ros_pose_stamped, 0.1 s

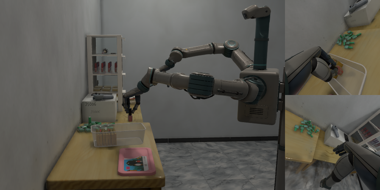R 648 -168 243, 0 0 -100, 100 9 0, 93, tips 15 -10 122, 21 103 119, 4 105 123, -13 105 119, -28 101 98. L 634 255 163, 9 2 -100, -99 -9 -10, 8, tips 16 -36 122, 21 -59 122, 4 -58 123, -12 -54 119, -27 -56 107. Camera -40 1522 487, 43 -89 -17, -90 -43 0
right_pose: {position: {x: 0.6479, y: -0.1678, z: 0.2435}, orientation: {x: 0.675, y: 0.738, z: 0.002, w: 0.001}}
right_gripper: {position: 0.0931}
right_thumb: {thumb_x: 0.0148, thumb_y: -0.0097, thumb_z: 0.1220}
right_index: {index_x: 0.0213, index_y: 0.1034, index_z: 0.1191}
right_middle: {middle_x: 0.0039, middle_y: 0.1051, middle_z: 0.1229}
right_ring: {ring_x: -0.0125, ring_y: 0.1054, ring_z: 0.1195}
right_little: {little_x: -0.0284, little_y: 0.1015, little_z: 0.0984}
left_pose: {position: {x: 0.6338, y: 0.2549, z: 0.1632}, orientation: {x: -0.737, y: 0.674, z: -0.029, w: 0.038}}
left_gripper: {position: 0.0076}
left_thumb: {thumb_x: 0.0156, thumb_y: -0.0360, thumb_z: 0.1216}
left_index: {index_x: 0.0214, index_y: -0.0592, index_z: 0.1221}
left_middle: {middle_x: 0.0036, middle_y: -0.0580, middle_z: 0.1231}
left_ring: {ring_x: -0.0125, ring_y: -0.0544, ring_z: 0.1195}
left_little: {little_x: -0.0272, little_y: -0.0558, little_z: 0.1073}

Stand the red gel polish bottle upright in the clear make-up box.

right_pose: {position: {x: 0.6478, y: -0.1679, z: 0.2436}, orientation: {x: 0.675, y: 0.738, z: 0.002, w: 0.001}}
left_pose: {position: {x: 0.6339, y: 0.2544, z: 0.1634}, orientation: {x: -0.737, y: 0.674, z: -0.029, w: 0.038}}
left_gripper: {position: 0.0000}
left_thumb: {thumb_x: 0.0140, thumb_y: -0.0464, thumb_z: 0.1175}
left_index: {index_x: 0.0211, index_y: -0.0558, index_z: 0.1212}
left_middle: {middle_x: 0.0044, middle_y: -0.0503, middle_z: 0.1204}
left_ring: {ring_x: -0.0125, ring_y: -0.0543, ring_z: 0.1195}
left_little: {little_x: -0.0272, little_y: -0.0556, little_z: 0.1077}
